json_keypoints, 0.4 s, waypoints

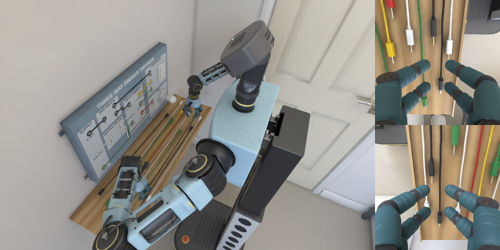R 345 -331 91, 0 0 -100, 100 0 0, 19, tips 19 -18 131, 19 18 131, -19 18 131, -19 -18 131. L 346 218 90, -1 0 -100, -100 0 1, 19, tips 19 18 131, 19 -18 131, -19 -18 131, -19 18 131. Base. Camera 2 545 1016, 26 -62 -74, -90 -43 5
{"right": {"points": [345.5, -330.9, 210.6, 325.5, -331.1, 90.7, 365.0, -331.0, 90.6], "thumb": [18.6, -17.9, 131.0], "index": [18.6, 17.8, 131.1], "middle": [-18.6, 17.8, 131.1], "ring": [-18.6, -17.9, 131.1]}, "left": {"points": [346.4, 217.7, 210.2, 326.1, 217.8, 90.3, 365.4, 217.7, 90.1], "thumb": [18.6, 17.9, 131.2], "index": [18.6, -17.7, 131.1], "middle": [-18.6, -17.8, 130.9], "ring": [-18.6, 17.9, 130.9]}, "base": [0.0, 0.0, 0.000]}

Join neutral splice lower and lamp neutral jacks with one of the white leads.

{"right": {"points": [398.9, -394.0, 167.9, 379.0, -394.2, 48.0, 418.4, -394.2, 47.9], "thumb": [18.6, -17.4, 131.3], "index": [18.6, 18.1, 131.4], "middle": [-18.6, 18.1, 131.4], "ring": [-18.6, -18.2, 131.4]}, "left": {"points": [402.2, 142.4, 168.9, 381.9, 142.3, 49.0, 421.7, 142.2, 48.9], "thumb": [18.6, 18.3, 131.5], "index": [18.6, -18.4, 131.3], "middle": [-18.6, -18.5, 131.3], "ring": [-18.6, 18.5, 131.3]}, "base": [-0.1, 0.3, 0.000]}
